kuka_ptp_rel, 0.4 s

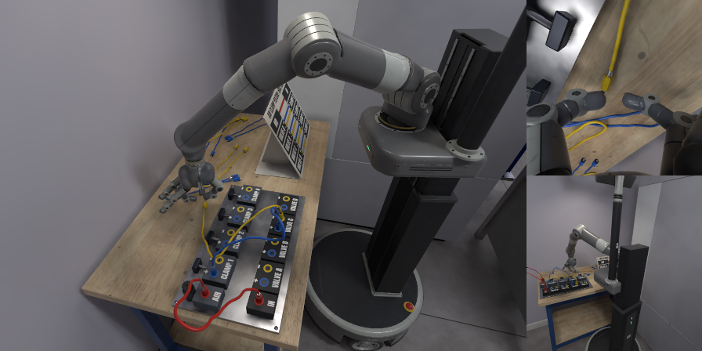R joints -32 60 -30 83 -137 -47 166, 706 116 47, 10 -8 -99, 94 34 7, 21, tips 0 -23 157, 30 124 157, 0 21 160, -30 125 157. Torso joints 867. Base. Camera 430 793 747, 6 -76 -65, -100 -6 -2

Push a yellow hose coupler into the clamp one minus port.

PTP_REL {A1 -5.13, A2 4.65, A3 -4.42, A4 -0.68, A5 7.27, A6 0.21, A7 0.28}
GRIP(4.6)
SET_thumb({thumb_x 0.0, thumb_y 7.7, thumb_z -3.2})
SET_index({index_x 0.0, index_y -4.2, index_z 2.8})
SET_middle({middle_x 0.0, middle_y -12.0, middle_z -6.4})
SET_ring({ring_x 0.0, ring_y -5.2, ring_z 4.0})
SET_torso({t1 1.6})
